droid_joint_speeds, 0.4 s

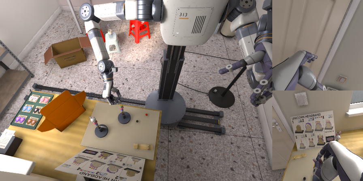R joints -59 70 21 121 17 -14 105, 404 -370 233, 31 60 -74, 87 -50 -4, 0, tips 18 37 106, 19 52 108, 6 46 63, -10 42 56, -21 41 51. L joints 59 16 -22 122 30 -88 84, 571 42 678, 42 -78 -46, -91 -34 -25, 96, tips 15 12 123, 21 -106 124, 4 -106 125, -13 -107 122, -28 -104 102. Torso joints 897. Base. Camera 833 -199 1032, -54 -8 -84, -7 100 -5

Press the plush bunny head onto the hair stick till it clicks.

[-0.21, 0.33, 0.06, -0.29, 0.14, 0.80, -0.03, 1.00, 0.000, 0.000, 0.000, 0.000, 0.000, 0.000, 0.000, 0.000, 0.000, 0.000, 0.000, 0.000, 0.000, 0.000, 0.000, 0.00, 0.00, 0.00, 0.00, 0.00, 0.00, 0.00, 0.00, 0.000, 0.000, 0.000, 0.000, 0.000, 0.000, 0.000, 0.000, 0.000, 0.000, 0.000, 0.000, 0.000, 0.000, 0.000, 0.000, 0.000, 0.000, 0.000]
